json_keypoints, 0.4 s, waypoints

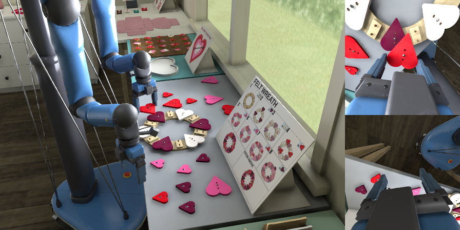R 301 -419 67, 0 0 -100, -72 70 0, 90. L 267 18 66, 0 0 -100, -74 -67 0, 82. Base. Camera 551 -1211 795, -11 84 -53, 99 11 -4
{"right": {"points": [301.4, -418.9, 186.9, 340.5, -457.5, 66.8, 261.5, -380.4, 67.0]}, "left": {"points": [266.9, 17.3, 186.1, 229.2, -16.9, 66.0, 304.6, 51.9, 66.1]}, "base": [0.0, 0.0, 0.000]}

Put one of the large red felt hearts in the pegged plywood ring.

{"right": {"points": [301.5, -419.2, 186.7, 340.6, -457.6, 66.5, 261.6, -380.5, 66.8]}, "left": {"points": [272.2, -43.9, 175.0, 258.3, -93.2, 55.1, 285.1, 5.2, 54.9]}, "base": [0.0, -0.2, 0.000]}
